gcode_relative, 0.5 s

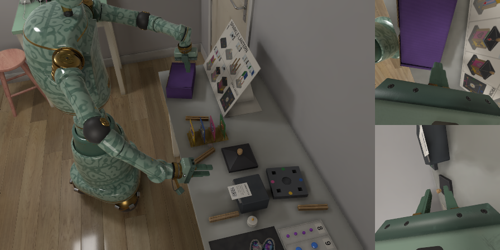R 580 -542 870, 95 11 -31, -30 -4 -95, 30. L 557 51 929, 7 -3 -100, 98 -21 8, 0. Base. Camera 471 -1311 1986, 3 68 -73, 99 -9 -4

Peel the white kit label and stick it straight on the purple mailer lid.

T1 G91 G1 X0.0 Y-0.4 Z-0.2
T2 G91 G1 X0.0 Y-0.4 Z0.0
M100 (base) 27.3 -102.6 0.1
